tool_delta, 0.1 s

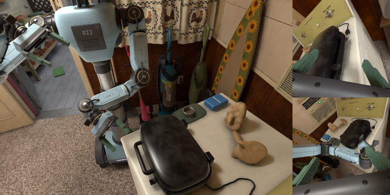R -356 237 564, 84 52 -14, -31 25 -92, 110. L -155 564 387, 71 42 -56, -62 75 -23, 105. Camera 702, -5 65 76, 100 7 0

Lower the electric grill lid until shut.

R500500500 L511494465501499500505
